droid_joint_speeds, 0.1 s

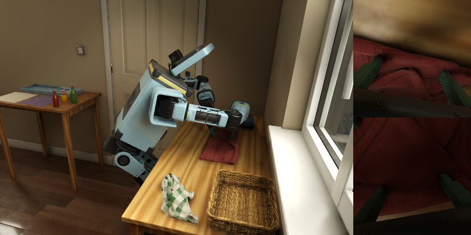R joints 111 15 -88 78 88 -88 89, 533 -33 788, -13 5 -99, 43 90 -1, 95. L joints 120 21 -104 122 60 -75 83, 423 15 788, 31 -14 -94, 41 91 0, 100. Torso joints 338. Base. Camera -90 -1488 1508, 15 92 -37, 99 -15 3

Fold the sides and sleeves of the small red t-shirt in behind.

[0.00, -0.02, 0.01, -0.10, 0.00, -0.01, -0.08, 0.14, 0.00, 0.00, 0.00, 0.00, 0.00, 0.00, 0.00, 0.09, 0.000, 0.000, 0.000, 0.00]
